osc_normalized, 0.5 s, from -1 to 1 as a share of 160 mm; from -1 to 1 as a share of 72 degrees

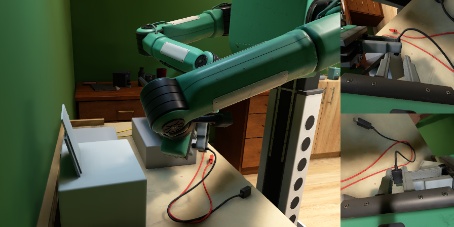R 576 221 110, 41 41 -82, 68 46 57, 20. L 612 220 123, -64 -46 -62, 50 37 -78, 28. Camera 988 694 372, -53 -80 -28, -84 55 4

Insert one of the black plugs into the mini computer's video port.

[0.394, -0.317, 0.350, -0.136, 0.182, 0.059, 1.00, -0.066, 0.290, 0.390, 0.000, 0.000, 0.000, 0.50]
